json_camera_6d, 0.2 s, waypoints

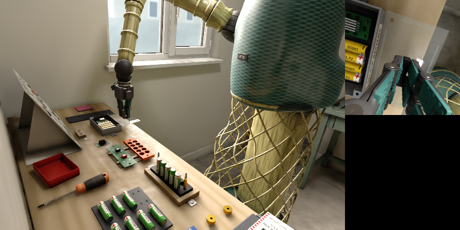R -246 -7 1114, -7 93 37, 77 -18 61, 11. Base. Camera 484, 6 -92 -38
{"arm": {"position": [-0.246, -0.007, 1.114], "rotation": [-0.632, -0.328, 0.702, 0.772, -0.184, 0.609], "gripper": 0.011}, "base": [0.000, 0.000, 0.000]}

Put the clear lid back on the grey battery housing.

{"arm": {"position": [-0.246, -0.009, 1.113], "rotation": [-0.633, -0.327, 0.702, 0.771, -0.186, 0.609], "gripper": 0.000}, "base": [0.000, 0.000, 0.000]}
